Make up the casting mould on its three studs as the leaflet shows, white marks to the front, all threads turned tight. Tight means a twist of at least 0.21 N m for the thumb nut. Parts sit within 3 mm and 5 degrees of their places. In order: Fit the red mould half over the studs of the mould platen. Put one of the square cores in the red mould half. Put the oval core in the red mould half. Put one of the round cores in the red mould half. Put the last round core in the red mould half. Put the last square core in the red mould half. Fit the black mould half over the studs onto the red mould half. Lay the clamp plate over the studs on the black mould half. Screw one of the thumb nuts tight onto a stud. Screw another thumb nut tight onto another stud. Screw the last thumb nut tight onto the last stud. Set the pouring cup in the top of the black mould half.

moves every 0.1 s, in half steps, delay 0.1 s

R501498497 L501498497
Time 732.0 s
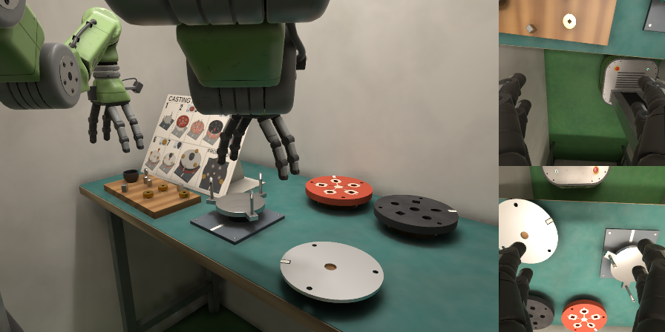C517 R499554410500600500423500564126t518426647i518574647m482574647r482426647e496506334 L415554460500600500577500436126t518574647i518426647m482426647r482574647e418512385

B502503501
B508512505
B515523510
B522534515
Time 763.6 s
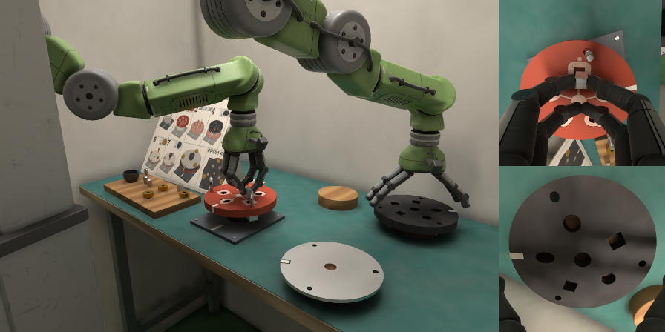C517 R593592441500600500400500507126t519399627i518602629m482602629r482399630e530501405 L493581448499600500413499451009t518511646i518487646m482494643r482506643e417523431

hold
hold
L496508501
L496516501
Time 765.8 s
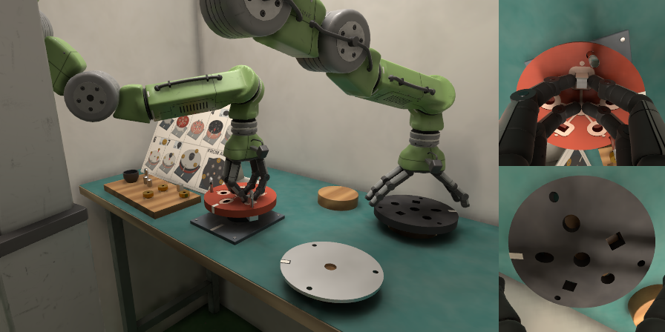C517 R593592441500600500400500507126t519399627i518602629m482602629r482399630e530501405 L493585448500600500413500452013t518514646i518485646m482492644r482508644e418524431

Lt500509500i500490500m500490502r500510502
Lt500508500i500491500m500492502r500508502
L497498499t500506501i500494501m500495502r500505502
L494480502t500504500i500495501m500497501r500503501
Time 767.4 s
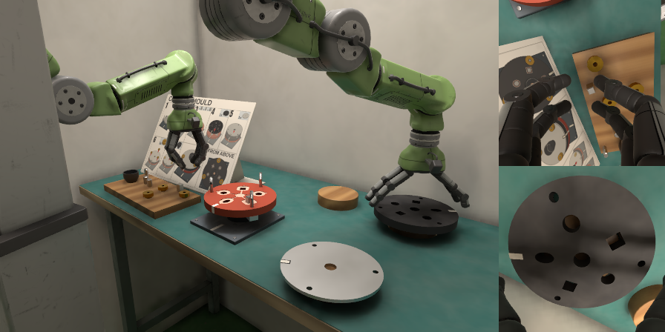C517 R593592441500600500400500507126t519399627i518602629m482602629r482399630e530500405 L450577492501600499413500451026t518521647i518479647m482479647r482521647e400526434

L400520596503502501500
L400520596
L400518596
L401518594
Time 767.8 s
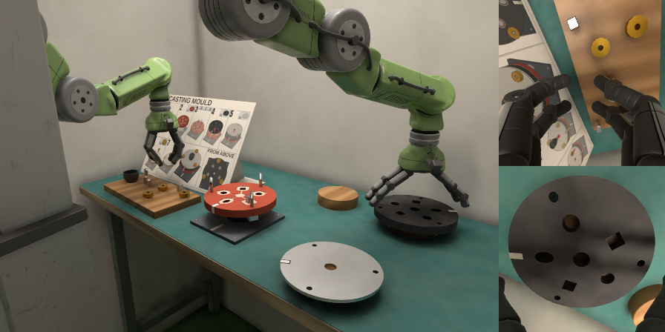C517 R593592441500600500400500507126t519399627i518602629m482602629r482399630e530500405 L429582512501600499412500452026t518521647i518479647m482479647r482521647e399526442

L405518590
L426524571
L454532541
L478526517
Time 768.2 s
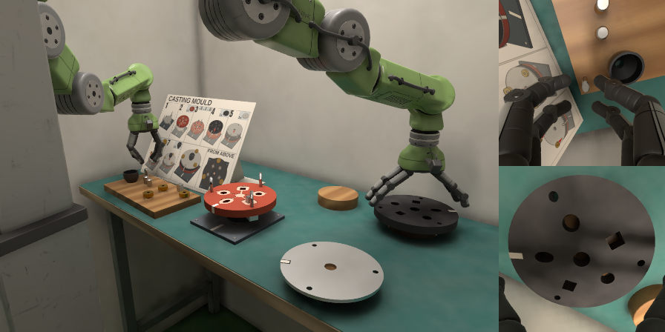C517 R593592441500600500400500507126t519399627i518602629m482602629r482399630e530500405 L410586531501600499412500452026t518521647i518479647m482479647r482521647e397525455

L491510505
hold
hold
hold
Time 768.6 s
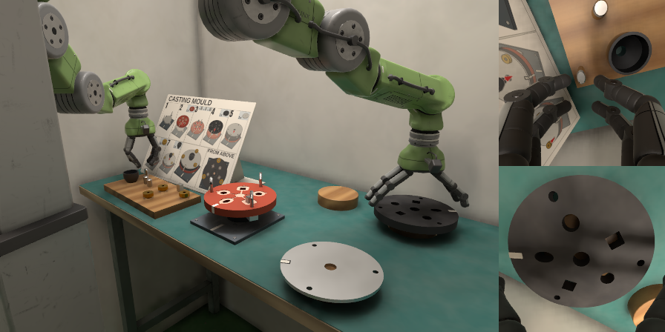C517 R593592441500600500400500507126t519399627i518602629m482602629r482399630e530500405 L407589533500600500412500452026t518521647i518479647m482479647r482521647e397525457

hold
L496508501500490500500
L494516502500480500500
L496524499500484500500
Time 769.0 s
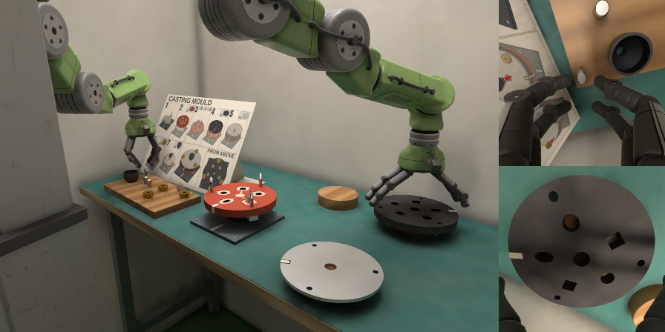C517 R593592441500600500400500507126t519399627i518602629m482602629r482399630e530500405 L407590533500600500414500450026t518521647i518479647m482479647r482521647e397525457

L497526499
L499516498
hold
hold
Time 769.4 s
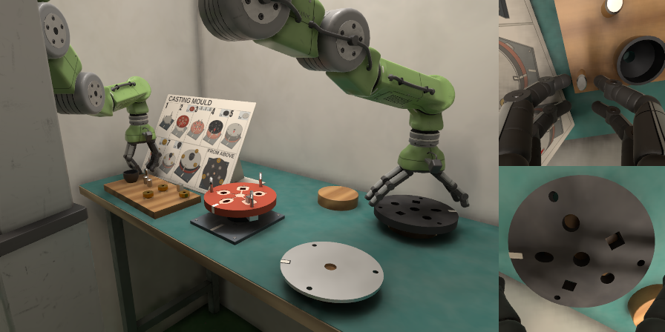C517 R593592441500600500400500507126t519399627i518602629m482602629r482399630e530500405 L407595534500600500417500444026t518521647i518479647m482479647r482521647e397525457

Lt500497500i500503500m500503500r500497500
Lt500495500i500505500m500505500r500495500
Lt500495500m500505500r500495500
Lt500495500i500505500m500505500r500495500
Lt500495500i500505500m500505500r500495500
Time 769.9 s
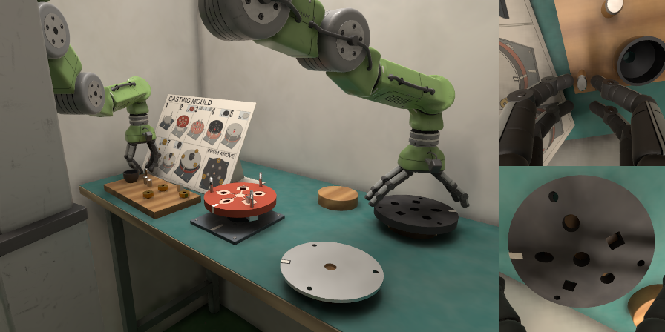C517 R593592441500600500400500507126t519399627i518602629m482602629r482399630e530500405 L407595533500600500417500444018t518517647i518483647m482483647r482517647e397525457

Lt500495500i500505500m500505500r500495500
Lt500498499i500502499m500503499r500498499
Lt500495498i500508497m500508497r500492497
Lt500491496i500514494m500513494r500487494
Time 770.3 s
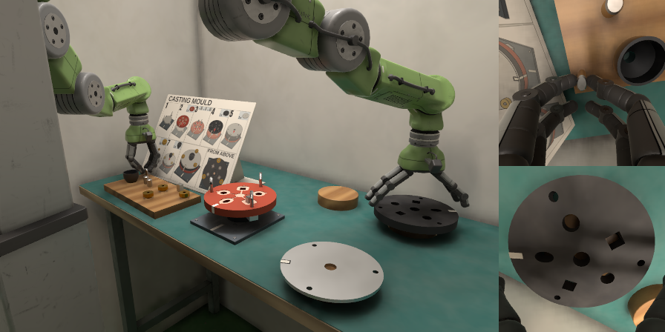C517 R593592441500600500400500507126t519399627i518602629m482602629r482399630e530500405 L407595533500600500417500444010t518512647i518487647m482488647r482512647e397525457

Lt500489495i500516493m500514494r500486494
L497494499m500510495
L499472498t500488495i500516493m500510495
L504448492500496500500
